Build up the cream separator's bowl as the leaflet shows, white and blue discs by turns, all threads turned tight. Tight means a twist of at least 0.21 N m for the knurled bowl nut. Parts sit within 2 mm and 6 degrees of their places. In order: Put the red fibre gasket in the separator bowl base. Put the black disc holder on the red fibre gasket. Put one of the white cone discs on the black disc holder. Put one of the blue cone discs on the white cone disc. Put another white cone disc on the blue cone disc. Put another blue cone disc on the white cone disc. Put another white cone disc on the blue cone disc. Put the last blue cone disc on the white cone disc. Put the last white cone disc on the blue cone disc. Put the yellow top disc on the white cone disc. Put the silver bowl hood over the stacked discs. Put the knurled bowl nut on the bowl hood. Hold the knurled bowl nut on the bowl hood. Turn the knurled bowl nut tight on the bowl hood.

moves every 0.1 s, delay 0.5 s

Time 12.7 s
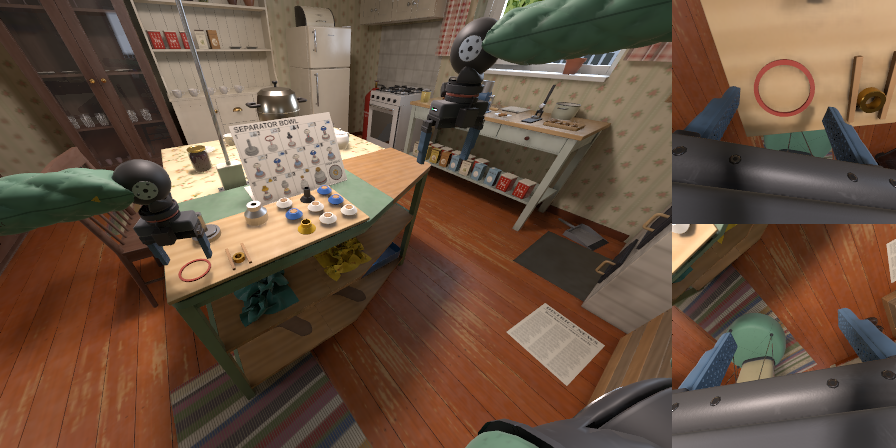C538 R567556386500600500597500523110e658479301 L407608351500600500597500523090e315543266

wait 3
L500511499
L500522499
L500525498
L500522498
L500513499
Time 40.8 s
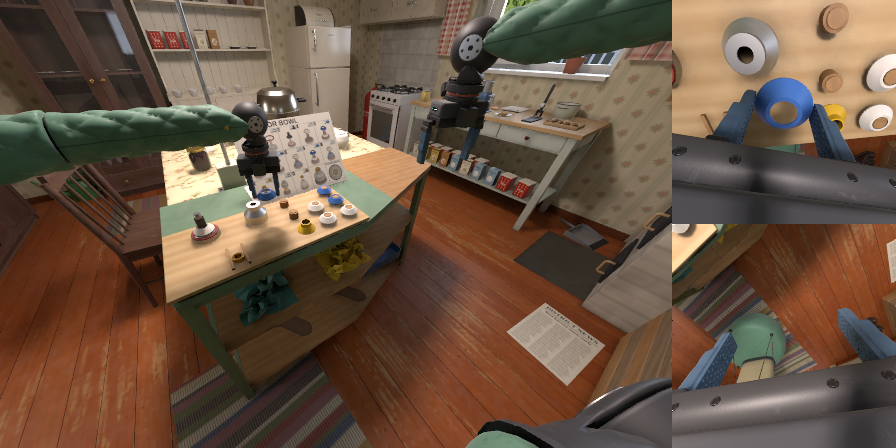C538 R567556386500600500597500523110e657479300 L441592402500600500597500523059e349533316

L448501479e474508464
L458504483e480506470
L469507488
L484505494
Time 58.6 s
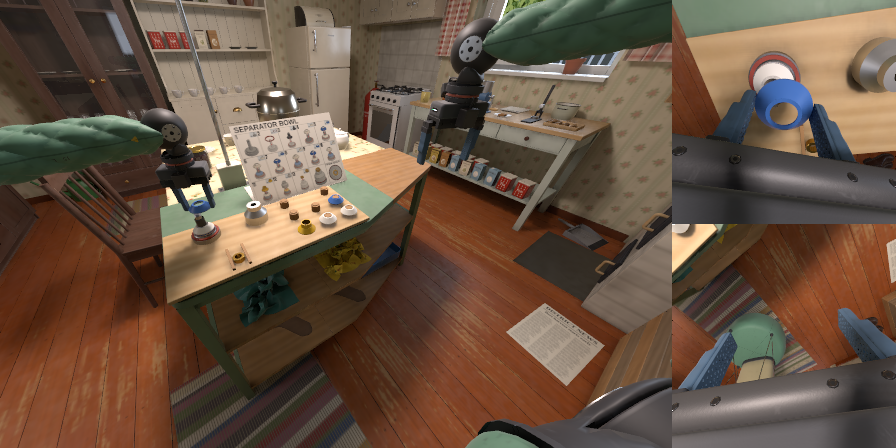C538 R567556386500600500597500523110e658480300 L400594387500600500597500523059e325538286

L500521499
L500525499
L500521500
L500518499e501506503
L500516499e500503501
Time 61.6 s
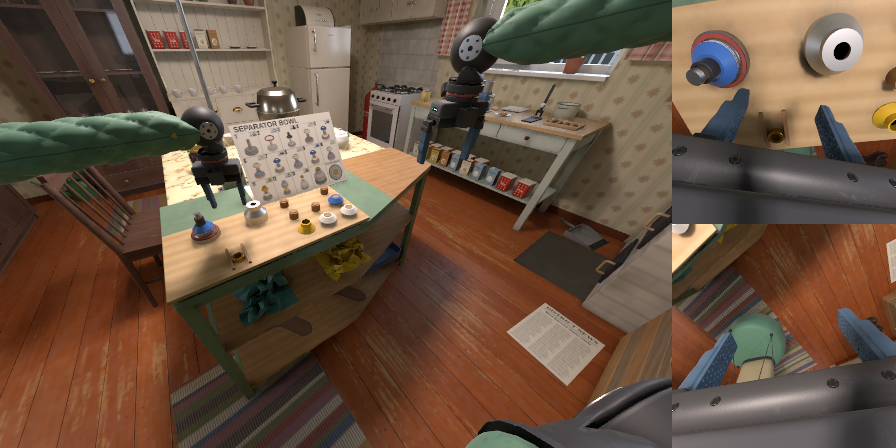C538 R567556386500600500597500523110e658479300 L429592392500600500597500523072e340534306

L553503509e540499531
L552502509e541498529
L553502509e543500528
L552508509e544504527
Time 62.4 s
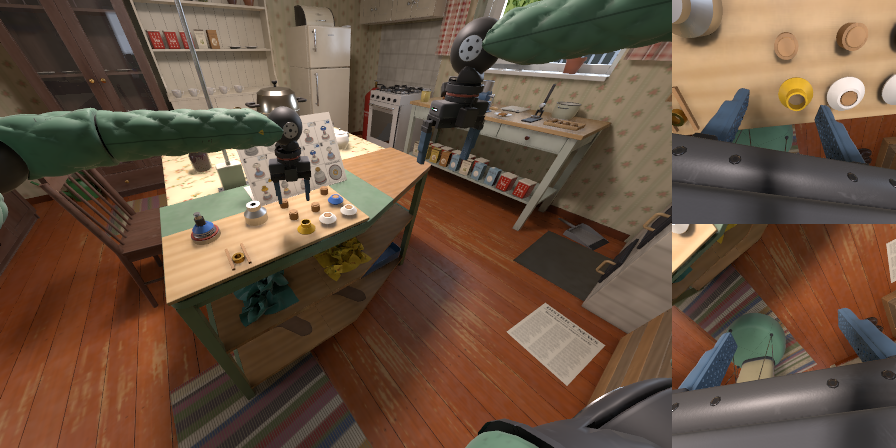C538 R567556386500600500597500523110e657479300 L475594401500600500597500523072e372532333

L501510499
hold
hold
hold
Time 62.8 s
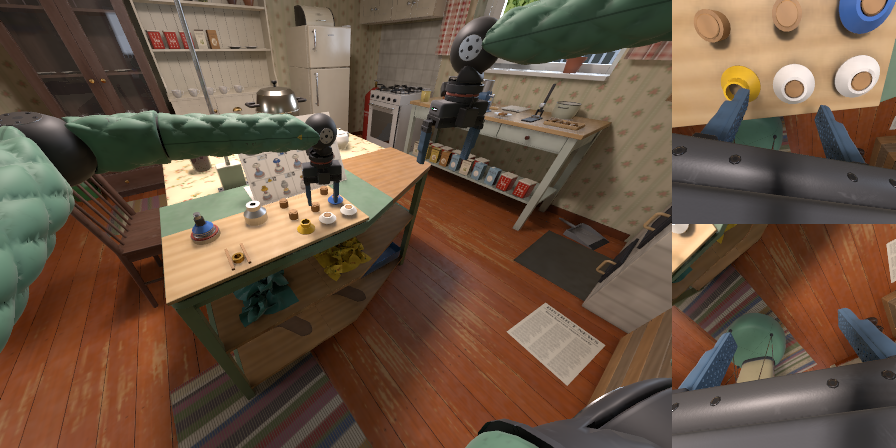C538 R567556386500600500597500523110e657479300 L493602405499600500597501523072e385536341

L499510499
L499520499
L499525499
L499521499
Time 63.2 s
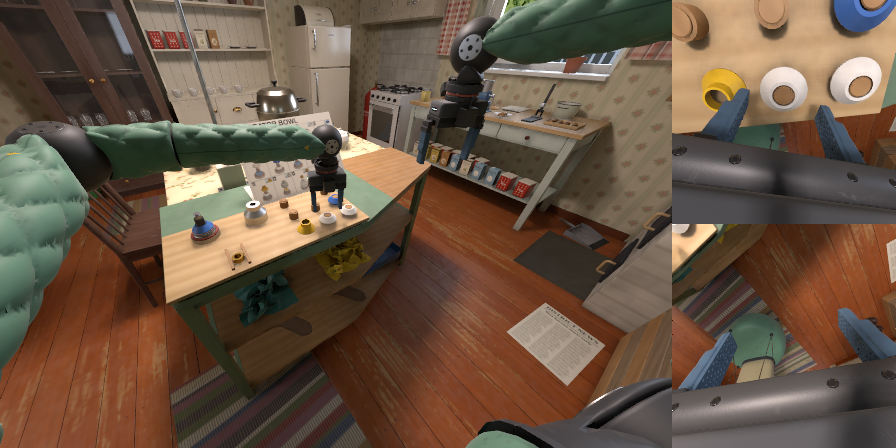C538 R567556385500600500597500523110e657479300 L494606405500600500597500523072e386538342

L499513499
hold
hold
L500500499500500499483
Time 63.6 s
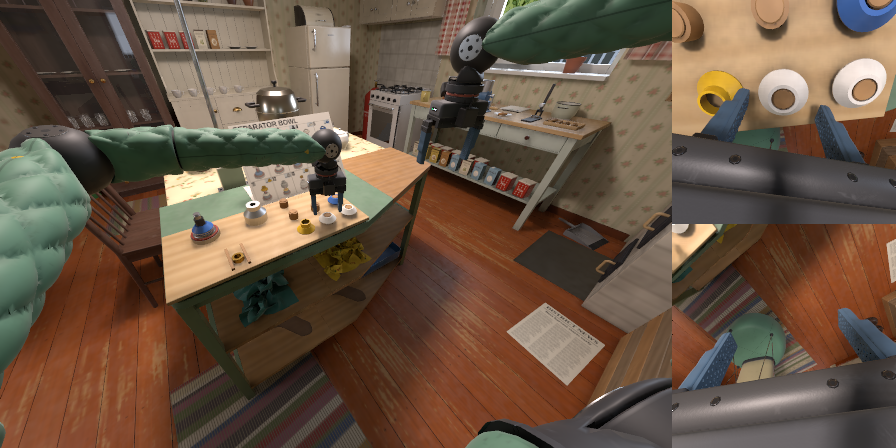C538 R567556386500600500597500523110e657479300 L494611405500600500597500523072e386541342

hold
L499500499500500500500
hold
hold
hold
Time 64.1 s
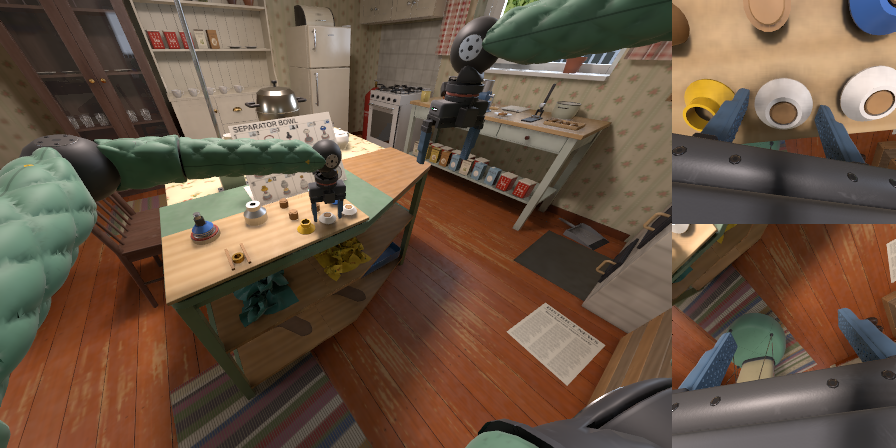C538 R567556385500600500597500523110e657479300 L494615405500600500597500523072e386543343

L499498499500500500494
L499487499
L499473499e500485498
L494460498e496478495
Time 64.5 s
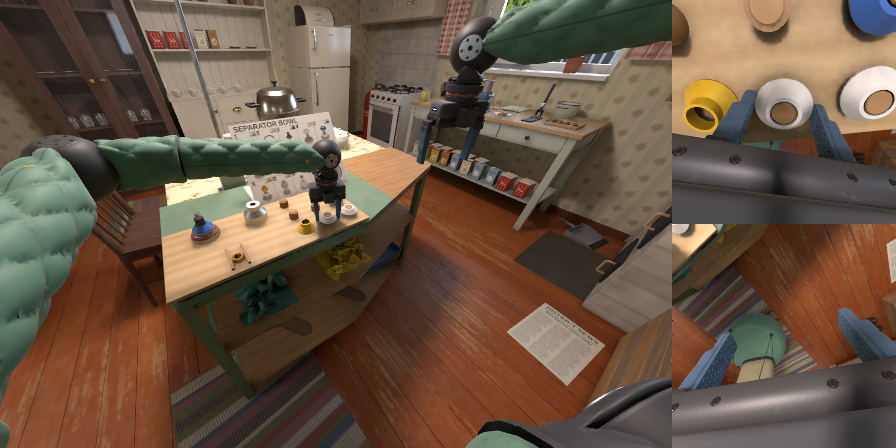C538 R567556386500600500597500523110e657479300 L494615405500600500597500523059e386543343

L486454496e489477491
L472461493e480482487
L460474491e470488482
L452486490
L449494489
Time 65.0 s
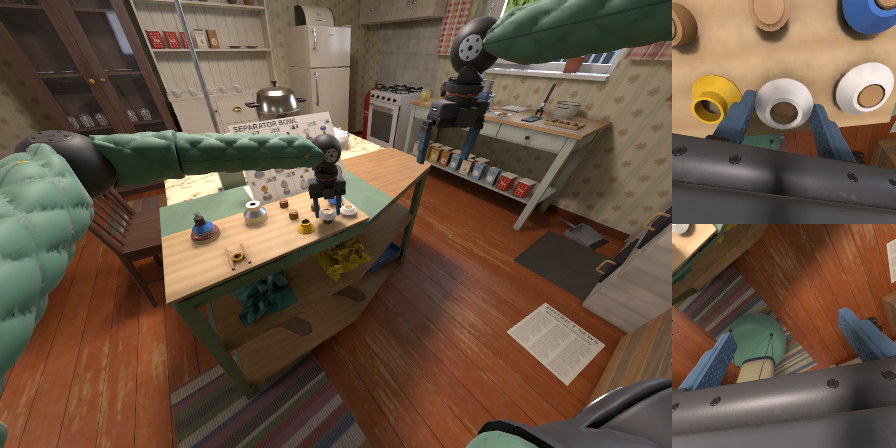C538 R567556385500600500597500523110e657479300 L494608405500600500597500523059e385537341

L447499489
L447500489
L448500488e464501472
L447500488e466500471
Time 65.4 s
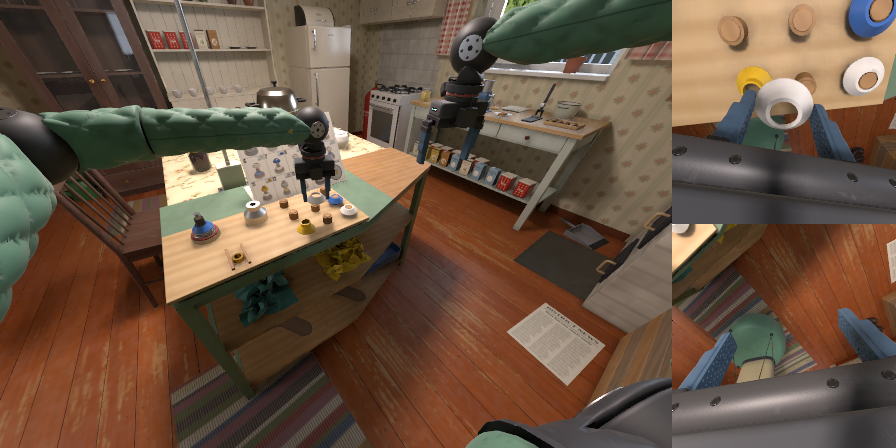C538 R567556386500600500597500523110e657479300 L481593402500600500597500523059e372531333

L448500489e468502471
L447501489
L448501489
L448501489
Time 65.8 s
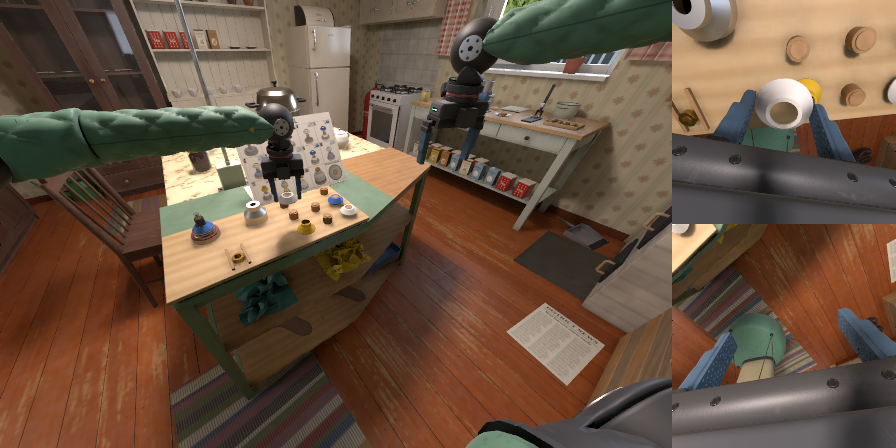C538 R567556386500600500597500523110e657479300 L459592398500600500597500523059e355532321

L448501488e473505468
L448501488e475504468
L448500489e477503468
L450501489
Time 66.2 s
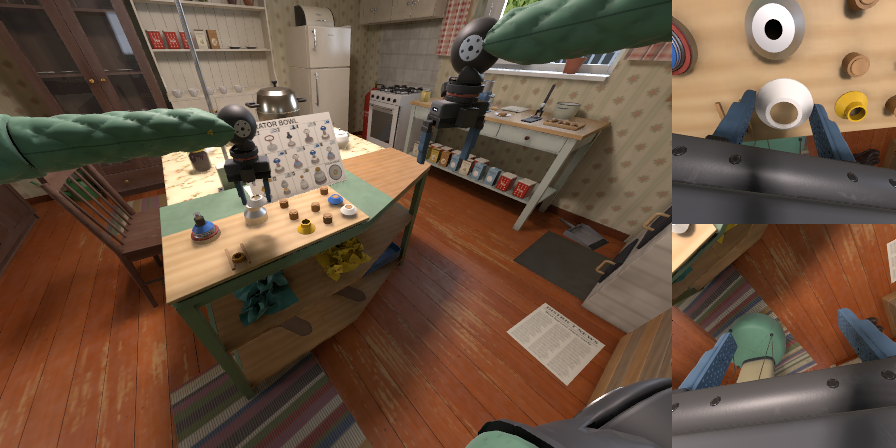C538 R567556386500600500597500523110e658480300 L437592393500600500597500523059e341534307

L461504491
L471507494
L486505497
hold
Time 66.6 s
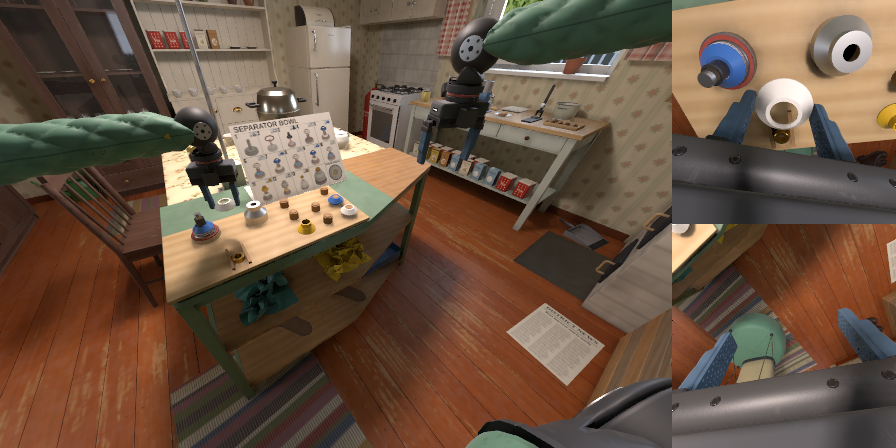C538 R567556386500600500597500523110e658480300 L414593389500600500597500523059e329536293

L500500499
hold
L500502499
L500514499
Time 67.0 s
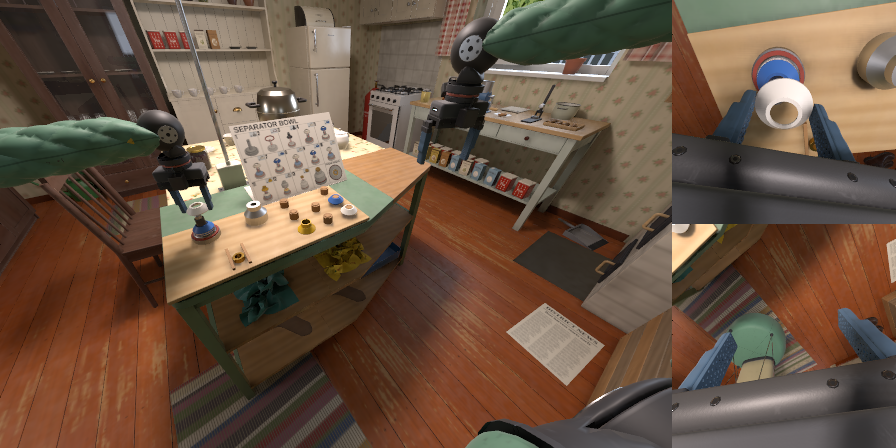C538 R567556386500600500597500523110e658480300 L399594386500600500597500523059e324538285

L500526499
L500528499e501509504
L500523499
L500519499
L500517499
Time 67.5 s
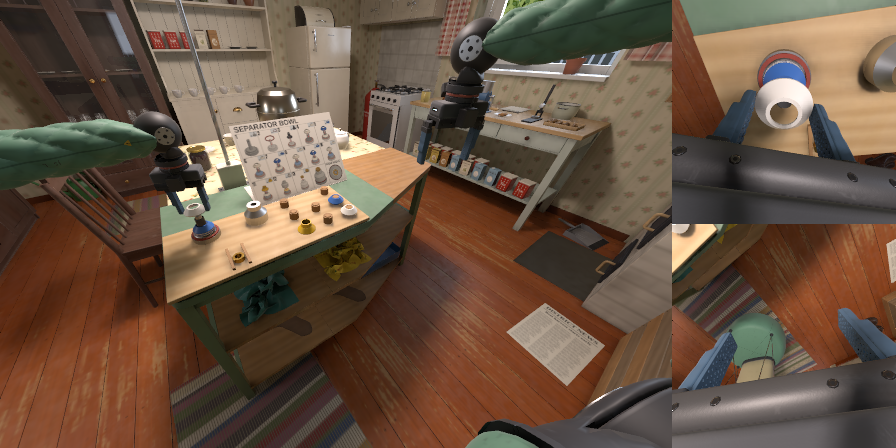C538 R567556386500600500597500523110e658480300 L399595386500600500597500523059e324539285

L500510499
L500504499
hold
hold
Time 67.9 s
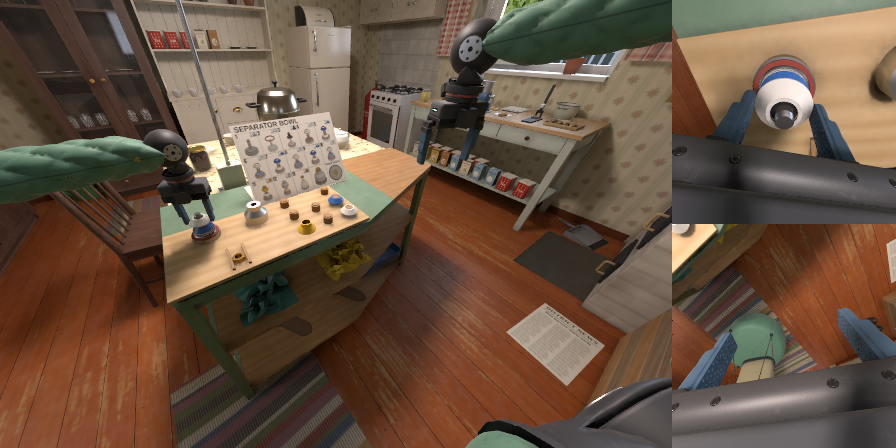C538 R567556386500600500597500523110e658480300 L399606386500600500597500523059e324543285

L500500499500500500513
hold
hold
hold
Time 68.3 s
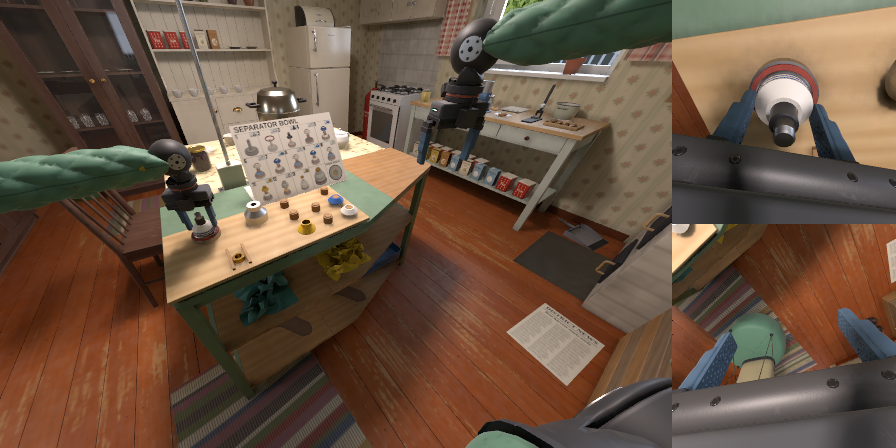C538 R567556386500600500597500523110e658480300 L399609386500600500597500523059e324544285

L500493499
L500478499
L504465501
L511460504e508481509
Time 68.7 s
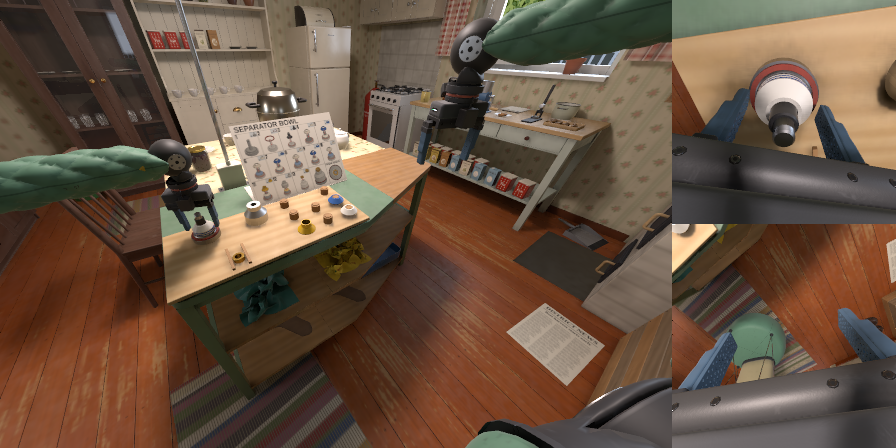C538 R567556386500600500597500523110e658480300 L399609386500600500597500523072e324544286

L525467511e516481522
L539484518e523489534
L547498522e528494540
L551502524
